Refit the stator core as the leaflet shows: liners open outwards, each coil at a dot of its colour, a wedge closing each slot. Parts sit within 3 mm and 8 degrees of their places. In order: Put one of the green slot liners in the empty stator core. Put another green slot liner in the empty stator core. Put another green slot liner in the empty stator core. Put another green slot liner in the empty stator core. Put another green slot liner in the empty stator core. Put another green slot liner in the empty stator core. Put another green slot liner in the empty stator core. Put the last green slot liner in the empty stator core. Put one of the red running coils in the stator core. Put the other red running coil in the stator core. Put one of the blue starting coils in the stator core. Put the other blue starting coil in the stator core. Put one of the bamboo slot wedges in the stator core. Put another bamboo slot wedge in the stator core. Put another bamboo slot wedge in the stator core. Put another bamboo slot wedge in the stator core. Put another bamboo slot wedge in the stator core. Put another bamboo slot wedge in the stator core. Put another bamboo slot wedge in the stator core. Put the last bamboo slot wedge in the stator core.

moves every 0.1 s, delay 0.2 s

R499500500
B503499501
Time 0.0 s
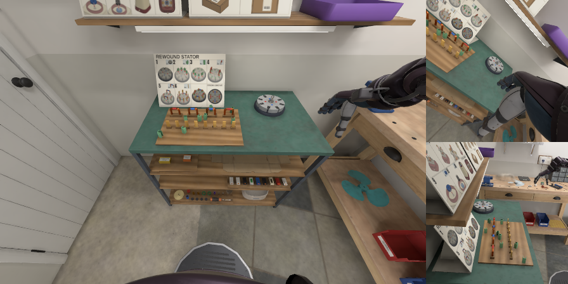C549 R581565325500600500509500600081t513490603i518589604m503590605r489590602l476588586e613532244 E505549

B512497502
R499500501 B524494504
B535491505
B545489507
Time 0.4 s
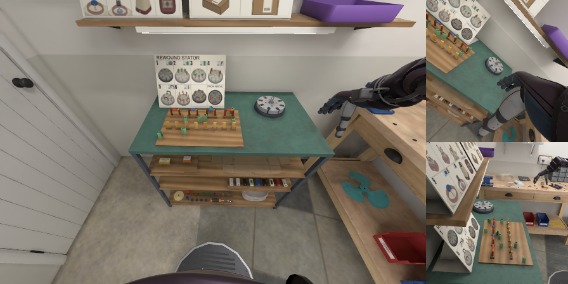C548 R582565325500600501509499600081t513490603i518589604m503590605r489590602l476588586e613532244 E505549

B553487509
B558486510
B561485510
B561485510
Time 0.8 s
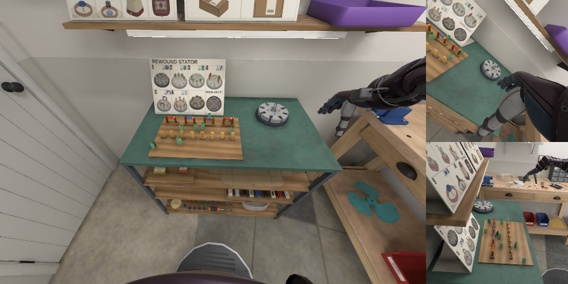C549 R582565325500600500509500600081t513490603i518589604m503590605r489590602l476588586e612532241 E505549

B560485509
B555486509
B549488508
B541490507
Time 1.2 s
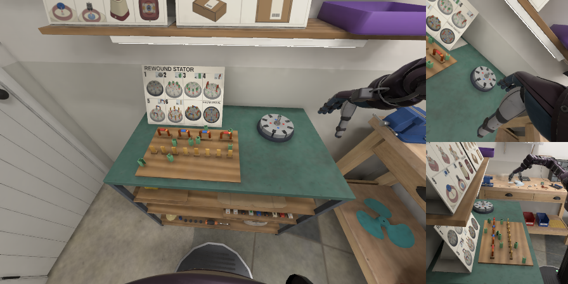C549 R581565325500600500509500600081t513490603i518589604m503590605r489590602l476588586e612532240 E505549

B531493505
B519495503
hold
hold
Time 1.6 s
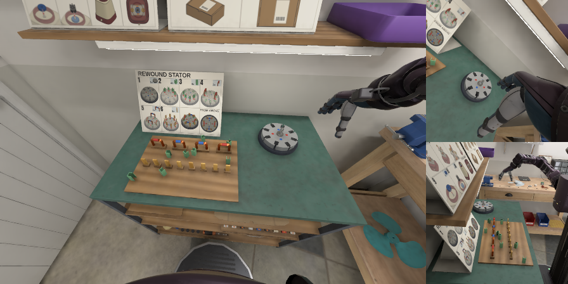C549 R581565325500600500509500600081t513490603i518589604m503590605r489590602l476588586e612532241 E505549

hold
hold
hold
hold
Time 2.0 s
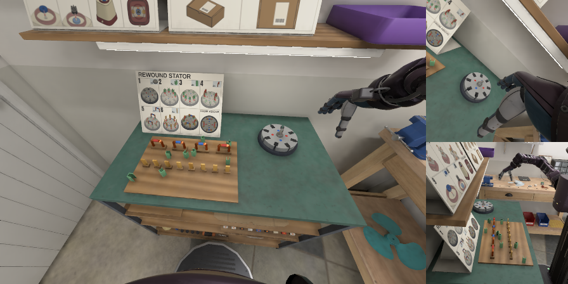C549 R581565325500600500509500600081t513490603i518589604m503590605r489590602l476588586e613532244 E505549

hold
hold
hold
Ri499500500m500494500r500499500
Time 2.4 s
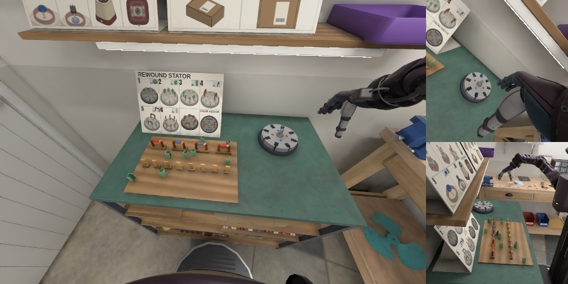C549 R581565325500600500509500600081t513490603i518589604m503590605r489590602l476588586e613532244 E505549

Ri497500500m500472495r500483501l501493503
Ri496500500m501453477r501456489l503469505
Ri496500500m502458464r502448464l506449488
Rm502477467r502466456l505455464
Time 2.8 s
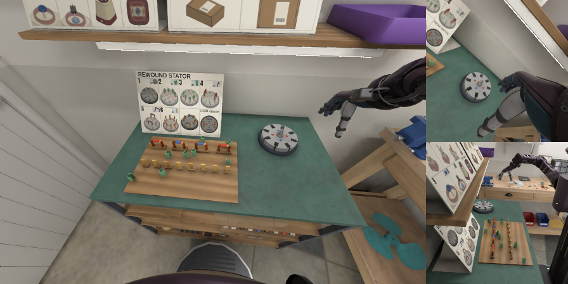C549 R581565325500600500509500600077t513490603i516589604m503570603r490578603l477583588e613532244 E505549

Rr501488469l504479461
Rm500498493l500498477
Rm500500496r500500498l500501495
Rm500500497r500500498l500500498
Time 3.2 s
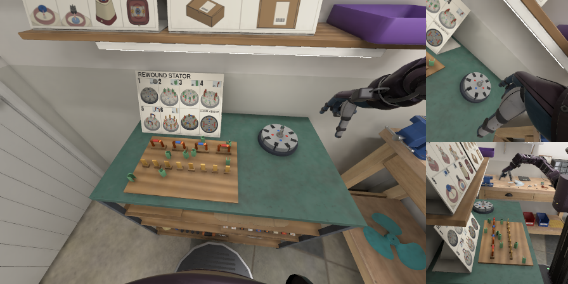C549 R581565325500600500509500600061t513489603i513589604m505536566r491533559l482532554e613532244 E505549

R497500500500500501500
R491500500499501505500r500500498
R483500500498502510500
R474499500498504515500
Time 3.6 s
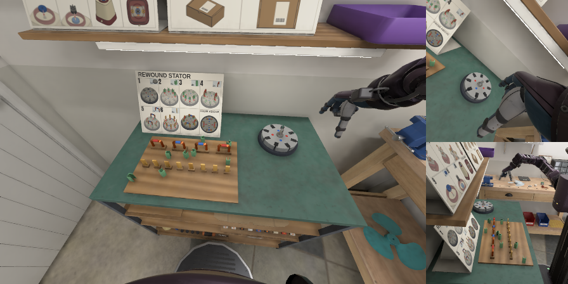C549 R581565325499600500509500600061t513489603i513589604m505536563r491533557l482533551e613532244 E505549

R465497500496506521500r500501499e497493505
R457495499494508526500e495489507
R452493498491511531500e495490508
R446489497487514536500e494491510
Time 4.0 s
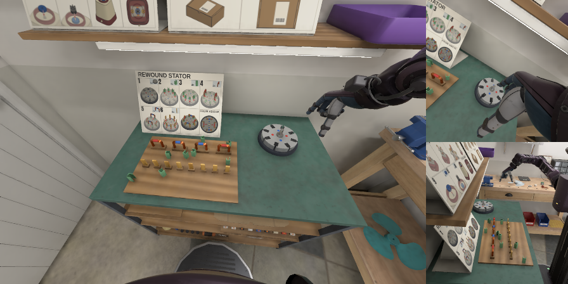C549 R569565325475597496515508599061t513489603i513589604m505536563r491534556l482533550e612531246 E505549

R443485497483517540500e493490512
R441480498478520543500e492489513
R441475499472524545500e491488514
R443471501466527547500e489488515
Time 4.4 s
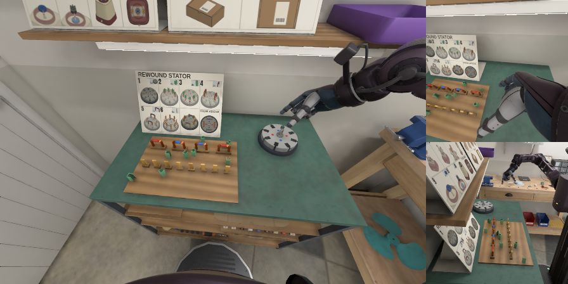C549 R546559324430570490524537590061t513489603i513589604m505536563r492534556l482533550e609526250 E505549

R448470506461529547500e488488516
R455471511455532547500e487489517
R461474516450534546500e486489517
R467480521445535545500e485489518
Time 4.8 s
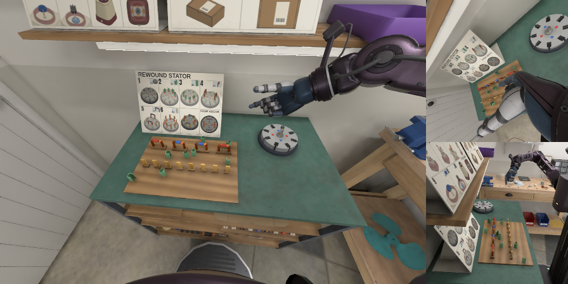C549 R523546326401510505511586550061t513489603i513589604m505536563r492534556l482533550e605520257 E505549

R474488524442536543500e484490518
R480498526439537542500e483490518
R485508525437538540500
R489518522437539538500
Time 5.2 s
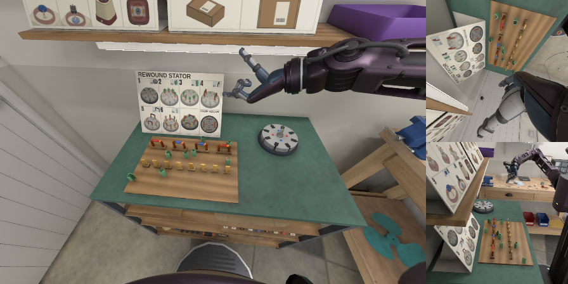C549 R511537337423478560460590482061t513489603i513589604m505536563r492534556l482533550e598515264 E505549

R492527517438540536500
R494533511440540533500
R495537505444539529500
R496538498447539526500
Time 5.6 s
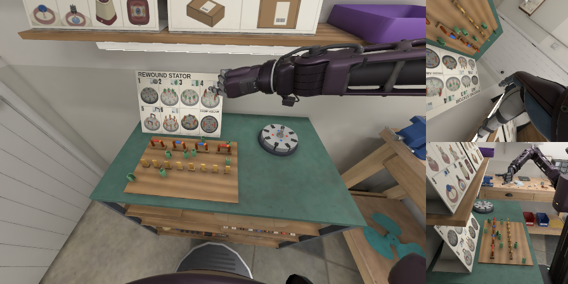C549 R509547346472522593409524467061t513489603i513589604m505536563r492534556l482533550e590511271 E505549

R497538492451539523500
R498536488456538519500e483495511
R498532485461535515500e483495510
R497528483465533512500e484495508
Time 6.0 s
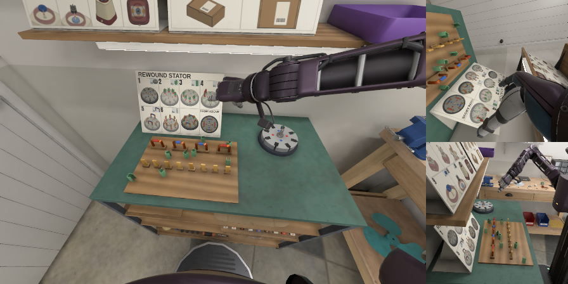C549 R509565345499578562404482521061t513489603i513589604m505536563r492534556l482533550e583509277 E505549

R497524483470530510500e486497507
R498520484476525507500e489497506
R499516486481521505500e491498505
R499512489486516503500
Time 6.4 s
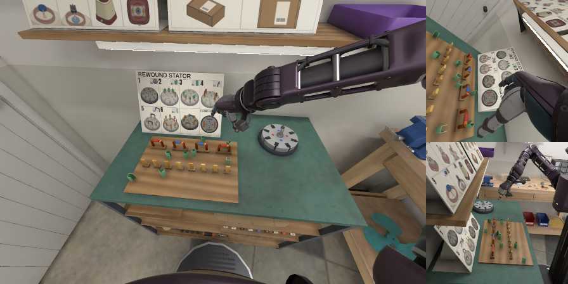C549 R509577337502598519427488568061t513489603i513589604m505536563r492534556l482533550e577507281 E505549

R499507492491510501500
R498503496495505500500
hold
hold
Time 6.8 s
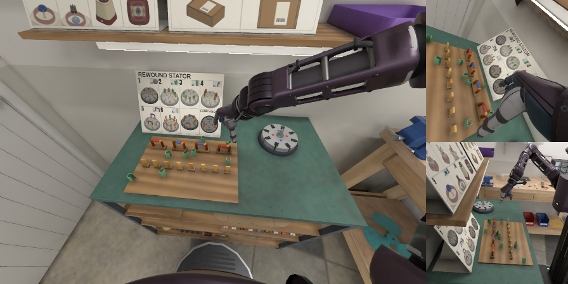C549 R509581332500600501443500582061t513489603i513589604m505536563r492534556l482533550e574507283 E505549

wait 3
R498499498
hold
R498499499
hold
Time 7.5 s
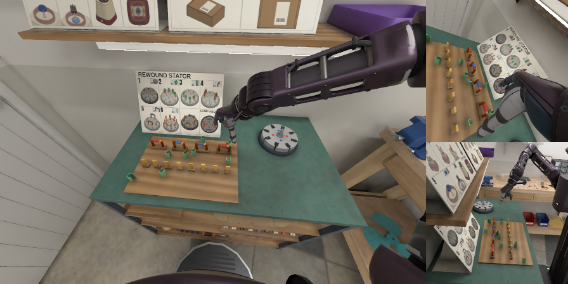C549 R508581332500600500443500582061t513489603i513589604m505536563r492534556l482533550e573507283 E505549

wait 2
E494496
E476483
E457468
E449462
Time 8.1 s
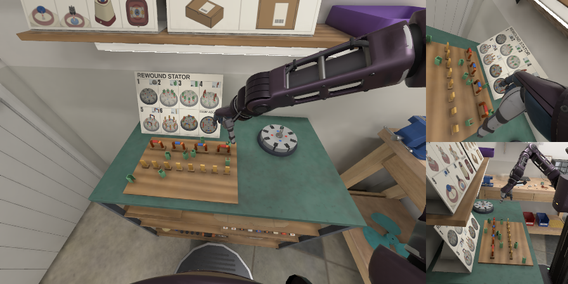C548 R507581332500600500442500581061t513489603i513589604m505536563r492534556l482533550e573507284 E504548

R499500499 E461471
hold
hold
hold
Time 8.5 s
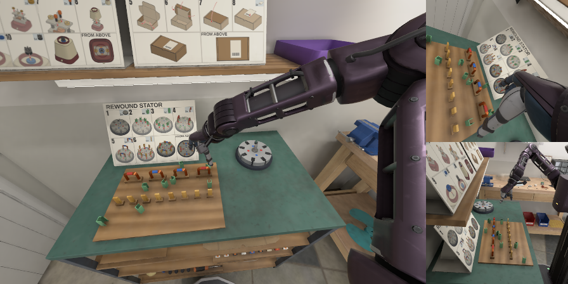C540 R487584330500600500428500569061t513489603i513589604m505536563r492534556l482533550e561510295 E494540

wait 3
Rt500504501i500493501
Rt500512501i500484501
Rt500512501i500485501
Rt500512500i500487500
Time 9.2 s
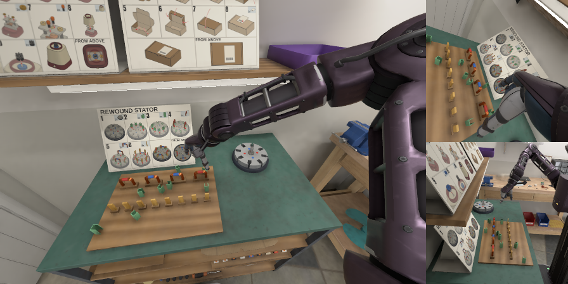C540 R486585330500600500427500568059t513490604i513587604m505536563r492534556l482533550e560510296 E493539

Rt500511500i500487500
Rt500512500i500488500
Rt500512500i500493500
Rt500510500i500495500
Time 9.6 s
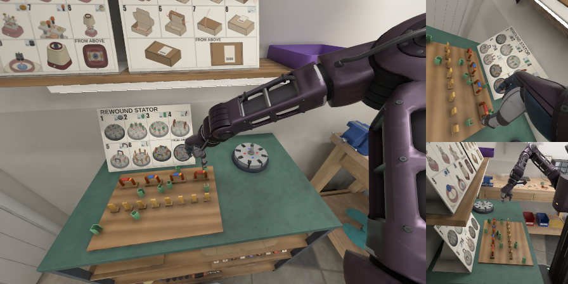C540 R486585330500600500427500568033t513506605i513567605m505536563r492534556l482533550e560510296 E493539

Rt500500499
Rt501513497i502482496m500500498r500500498l501500498
Rt500502500i500497500m500501500r500499500l501500500
Rt501518496i502485495m500500499r500500499l500500499
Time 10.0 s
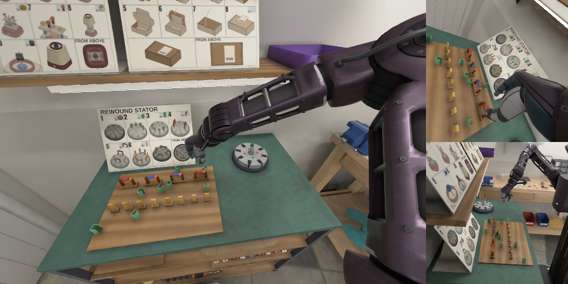C540 R486585330500600500427500568018t513517604i513559605m505536562r492534556l482533550e560510296 E493539

Rt499498501i499508501m500500501r500500501l500500501
hold
hold
Ri499504501 B500498504
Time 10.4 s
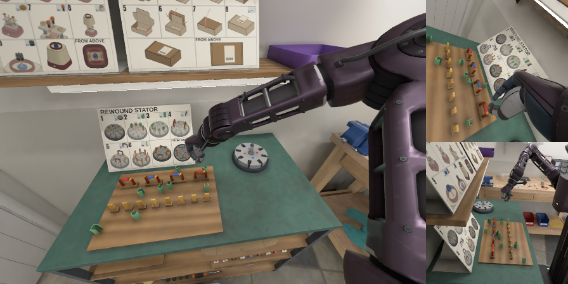C540 R486585330500600500427500568001t513529602i514547603m505536562r492534555l482533549e560510296 E493539

B499492515
B497484531
B496476547
B495470558
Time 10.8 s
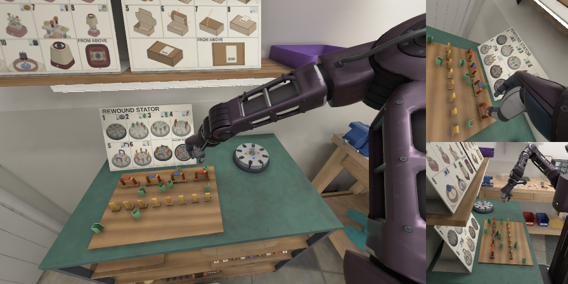C540 R486585330500600500427500568013t512521604i513558605m505536562r492534556l482533550e561510296 E493539

B495467564
B496468563
B496471558
B496476548
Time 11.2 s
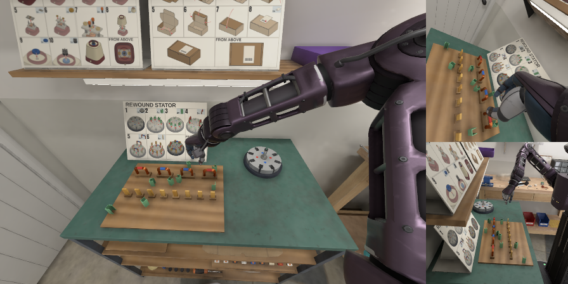C540 R486585330500600500427500568014t512521604i513558605m505536562r492534556l482533550e560510296 E493539

B497483532
B499492515
hold
hold
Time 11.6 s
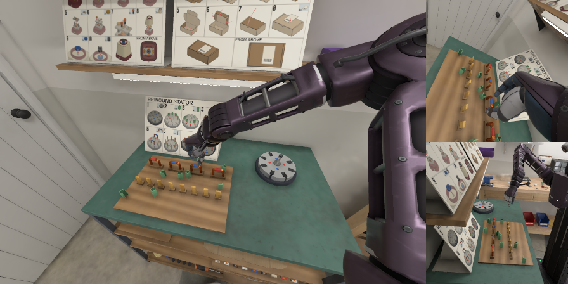C540 R485585330500600500427500568014t512521604i513558605m505536562r492534556l482533550e559510296 E493539

hold
hold
R494508505499500501500e500514511
R485518512498500502500e497530522
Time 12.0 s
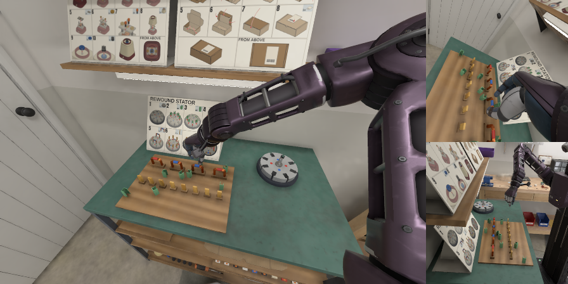C540 R486585330501600500427500568014t512521604i513558605m505536562r492534556l482533550e560510296 E493539

R478528520497501503500e490539527
R475533525496501504500
R473535526496501505500
R472535526496501505500
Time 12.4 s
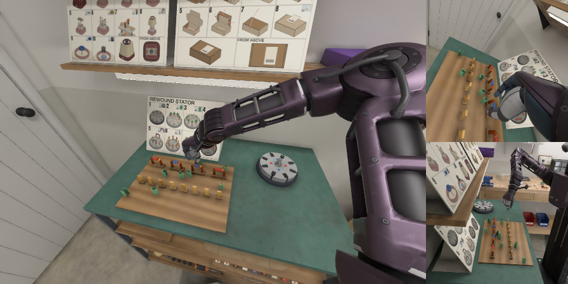C540 R481591334498600497427500568014t512521604i513558605m505536562r492534556l482533550e558520303 E493539

R473536525496501505500
R475535523497501504500
R481531518498501504500
R487524512499501503500e485521505
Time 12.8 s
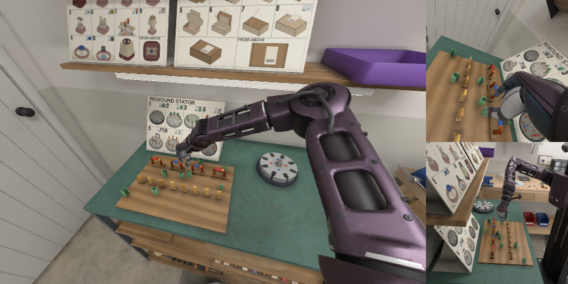C540 R470606345492599490428501569014t512521604i513558605m505536562r492534556l482533550e548535311 E493539

R493513505e489511503
hold
R499500500
hold
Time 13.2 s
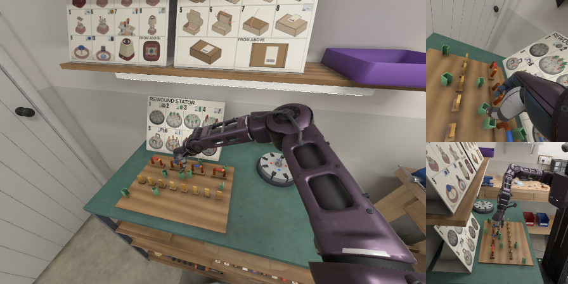C540 R464616350488598487428500570014t512521604i513558605m505536562r492534556l482533550e542545314 E493539

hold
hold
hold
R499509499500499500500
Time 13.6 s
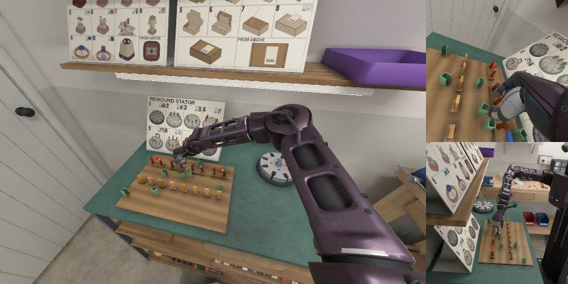C540 R464616350488598488429500570014t512521604i513558605m505536562r492534556l482533550e541545314 E493539

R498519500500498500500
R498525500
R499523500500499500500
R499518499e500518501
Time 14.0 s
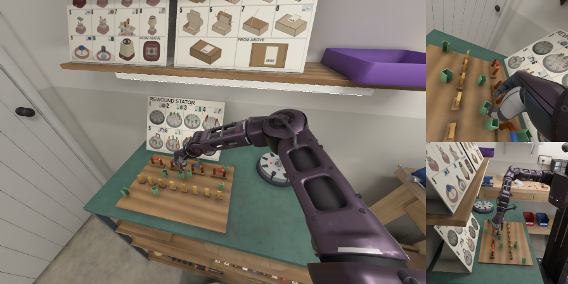C540 R464621351488598488427500569014t512521604i513558605m505536562r492534556l482533550e541548314 E493539

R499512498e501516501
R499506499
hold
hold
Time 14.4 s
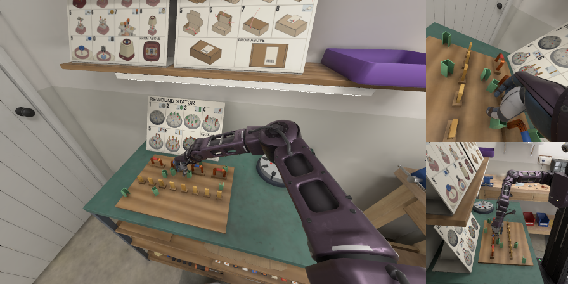C540 R464628351488598487427500568014t512521604i513558605m505536562r492534556l482533550e540555315 E493539

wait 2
R500488499
R500476499
R500469499
R499472498
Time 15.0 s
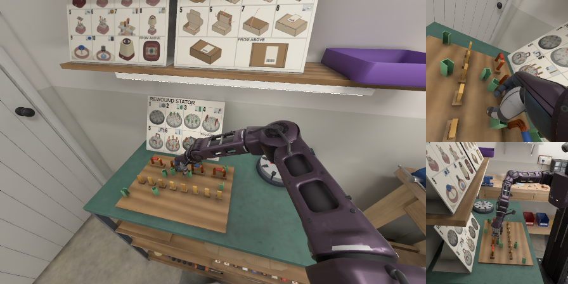C540 R464627351488598487427500568014t512521604i513558605m505536562r492534556l482533550e541555314 E493539

R499482498
hold
hold
hold
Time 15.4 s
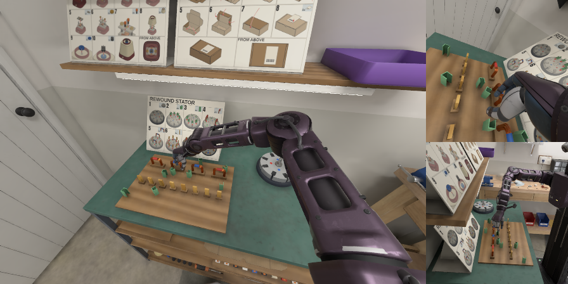C540 R464616351488598488427500568014t512521604i513558605m505536562r492534556l482533550e543549314 E493539

hold
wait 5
R495498500503499497500
R491497501507498494500
R487497502510498490500e479495500
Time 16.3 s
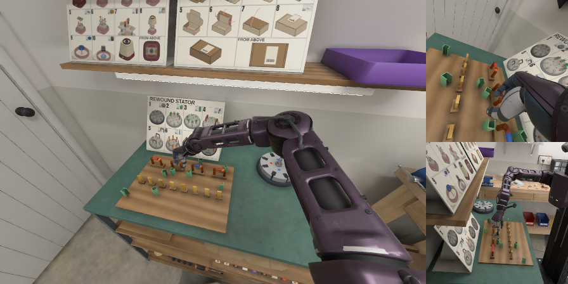C540 R464616351488598487427500568014t512521604i513558605m505536562r492534556l482533550e543549314 E493539

R485497502512498489500
R484497503514497488500e476496498
R484498503515497488500e475500498
R484498503514497488500
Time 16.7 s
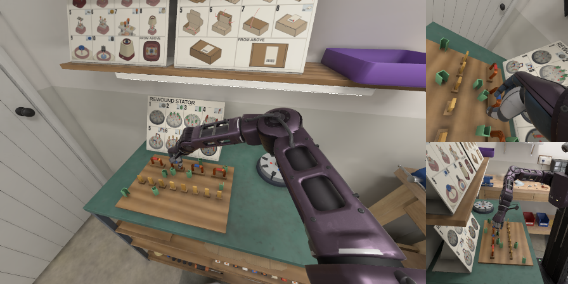C540 R460615352499600499425500566014t512521604i513558605m505536562r492534556l482533550e536547314 E493539

R485500503513497489500
R488502502512498491500
R491504501509498493500e485504497
R495503500505499496500e492506499
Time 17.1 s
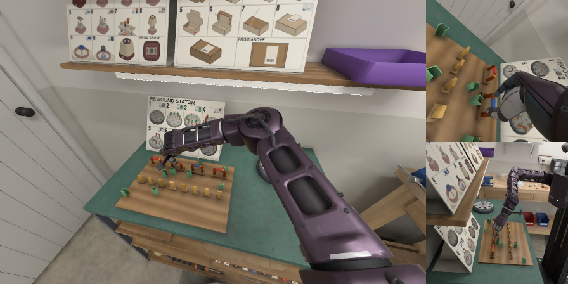C540 R454615355515597519422500563014t512521604i513558605m505536562r492534556l482533550e525546313 E493539

hold
hold
hold
hold
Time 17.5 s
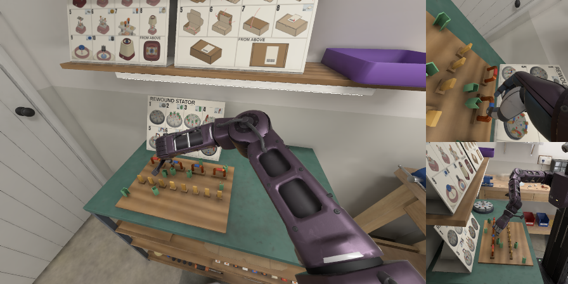C540 R452616356521594527421500562014t512521604i513558605m505536562r492534556l482533550e521548312 E493539

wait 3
R500499499
hold
hold
R500510499500498500500e502512502
R500520499500497500500e503523503
R500524499
R500522499501499500500
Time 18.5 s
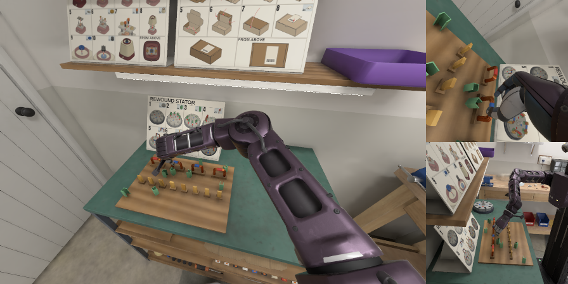C540 R452617356521594527421500561014t512521604i513558605m505536562r492534556l482533550e522549313 E493539

R500518498
R500513498
R500507499
hold
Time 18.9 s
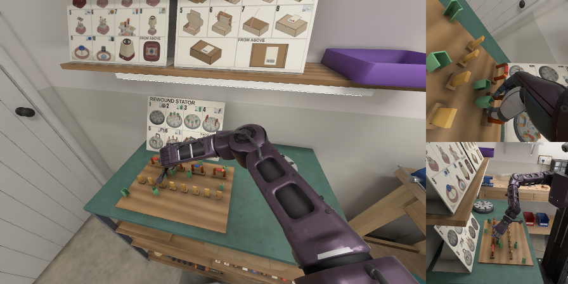C540 R452627355521594528419500559014t512521604i513558605m505536562r492534556l482533550e522557313 E493539

hold
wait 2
Rt500505500i500495500
hold
Ri500495500
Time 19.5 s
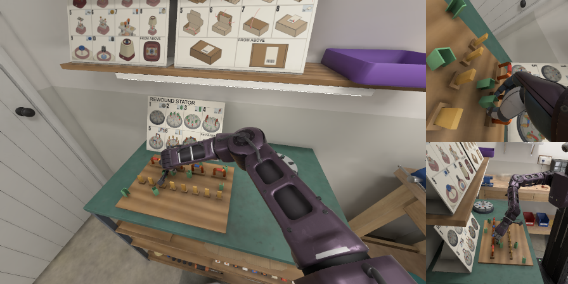C540 R453628356520594528419500559014t512521604i513558605m505536562r492534556l482533550e522559313 E493539

Rt500501500i500498500
Rt501505499i501494499m500500498r500500498l500500499
Ri501494498m500500497l501500498
R499495499t501506498i501494498r500500497
